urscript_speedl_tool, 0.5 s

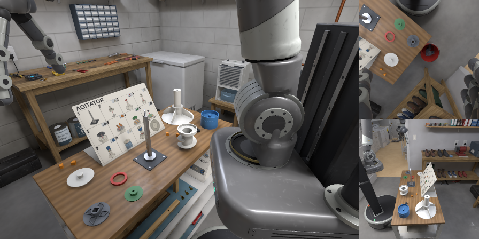R -300 98 358, 0 100 0, -7 0 -100, 152, tips 0 -92 176, 30 90 178, 0 90 178, -30 90 178. Base. Camera 605, -1 49 87, 100 1 0

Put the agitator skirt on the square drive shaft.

speedl(in_tool([0.000, 0.000, 0.000, 0.00, 0.00, 0.00]), a=5)
rq_move(0)
set_thumb([0.000, 0.000, 0.000])
set_index([0.000, 0.000, 0.000])
set_middle([0.000, 0.000, 0.000])
set_ring([0.000, 0.000, 0.000])
set_base([0.000, 0.000, -0.434])
